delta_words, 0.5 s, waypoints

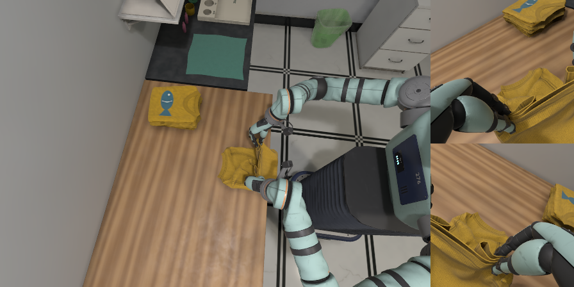R 162 763 291, 22 90 -37, -95 28 13, 0, tips 10 39 104, 19 47 106, 0 48 105. L 143 762 159, 30 90 30, 95 -28 -13, 0, tips 12 -36 105, 18 -48 107, 3 -49 105. Base. Camera 901, 0 93 36, 100 0 0

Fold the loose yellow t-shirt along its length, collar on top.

R left 43 down 41 away 6 tipnear 1 tipright 6t510542472i496471483m504487494 L left 43 down 42 away 6 tipnear 1 tipright 7t508455471i497531482m502512493 B500500500
